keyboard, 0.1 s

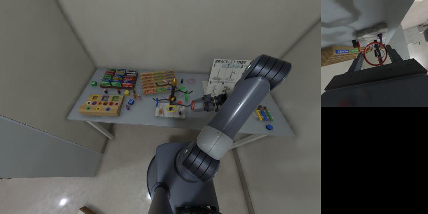R 242 642 421, -86 51 7, -8 0 -100, 69. Base. Camera 742, 0 84 54, 100 0 0

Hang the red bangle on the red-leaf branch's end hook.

> a9 f7 x6
